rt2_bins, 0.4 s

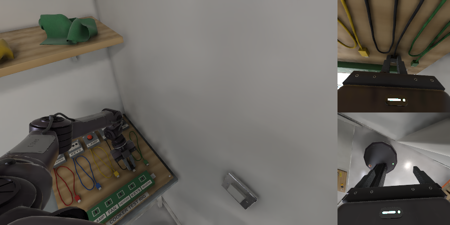R 166 -217 105, 0 0 -100, 0 -100 0, 110. L 407 357 17, -23 -44 -87, 89 -46 0, 17. Base. Head 23 46. Camera 128 33 795, 64 27 -72, 39 -92 0

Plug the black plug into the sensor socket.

0 128 128 128 128 128 128 0 129 129 138 132 115 119 255 128 128 128 128 128
